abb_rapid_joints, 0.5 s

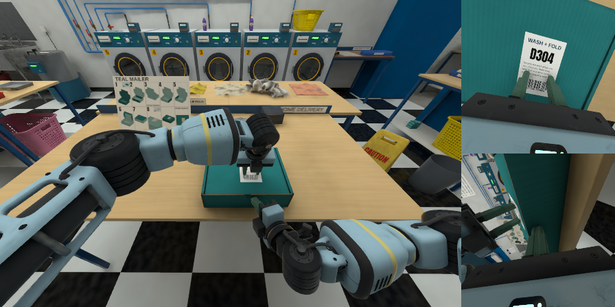R joints 86 40 -102 135 -17 -80 2, 452 -79 69, 88 28 -37, -36 -11 -93, 0. L joints 112 -2 -91 71 -107 85 -105, 557 -74 98, 24 1 -97, 1 -100 0, 36. Torso joints 419. Base. Head 0 42. Camera 190 0 514, 74 0 -67, 0 -100 0
T_ROB_R: MoveAbsJ [85.5,39.9,-102.3,134.9,-17.0,-80.2,1.7], vmax, fine, tool0;
T_ROB_R: g_MoveTo 0.0;
T_ROB_L: MoveAbsJ [111.8,-2.1,-91.0,71.3,-106.6,84.6,-104.9], vmax, fine, tool0;
T_ROB_L: g_MoveTo 35.5;
Set_torso [419.2];
Set_base [0.0,0.0,0.0];
Set_head [-0.1,42.0];

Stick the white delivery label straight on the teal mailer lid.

T_ROB_R: MoveAbsJ [85.6,39.9,-102.2,134.6,-17.0,-79.9,1.7], vmax, fine, tool0;
T_ROB_R: g_MoveTo 0.2;
T_ROB_L: MoveAbsJ [111.4,-0.8,-91.5,77.1,-106.5,85.9,-100.8], vmax, fine, tool0;
T_ROB_L: g_MoveTo 35.6;
